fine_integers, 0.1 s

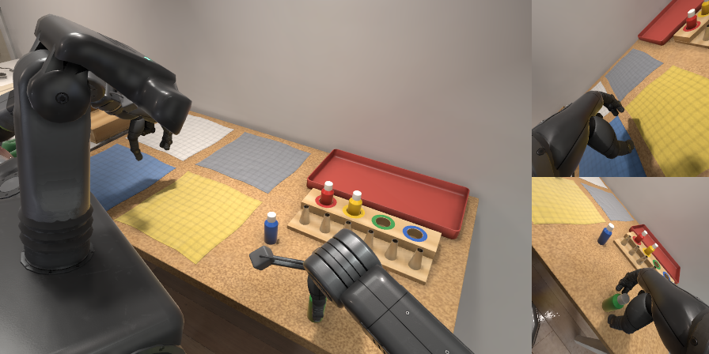R 401 -110 852, 0 0 -100, 78 63 0, 47, tips 15 16 125, 24 78 125, 6 77 125, -10 40 66, -22 39 59. L 351 388 939, 0 1 -100, -98 -17 0, 56, tips 15 -12 124, 24 -82 125, 7 -83 125, -10 -40 66, -22 -40 59. Base. Camera 56 -351 1380, 55 62 -56, 76 -65 3
40076,-10958,85231,13577,28300,-35,4680,1500,1570,12462,2372,7757,12533,588,7742,12539,-983,3989,6602,-2169,3948,5924,35062,38790,93855,-24063,20165,100,5563,1503,-1162,12429,2378,-8196,12500,676,-8255,12488,-982,-4017,6615,-2181,-3961,5915,0,0,0

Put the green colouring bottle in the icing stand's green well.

40092,-10957,85252,13571,28295,-34,3657,1500,2170,12462,2372,7258,12533,588,7242,12539,-985,4029,6621,-2146,3944,5897,35076,38785,93848,-24062,20166,105,5599,1516,-1132,12431,2376,-8214,12500,673,-8269,12488,-984,-4017,6624,-2144,-3953,5845,-1,1,0
